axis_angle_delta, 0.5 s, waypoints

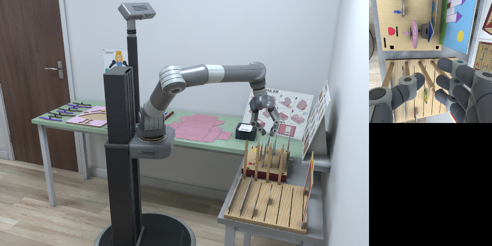R 632 -95 264, 27 -6 -96, 93 -23 27, 18, tips 0 -22 176, 30 20 178, 0 20 178, -30 19 178. Base. Camera 380 -1638 858, -9 93 -35, 100 9 0

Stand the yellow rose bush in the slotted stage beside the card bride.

position: 0.1 -12.1 -2.1; rotation: 0.22 0.97 -0.06 6.5; gripper: 1.7; thumb: 0.0 0.0 0.0; index: 0.0 0.0 0.0; middle: 0.0 -0.1 0.0; ring: 0.0 0.0 0.0
base: 0.0 0.0 0.0
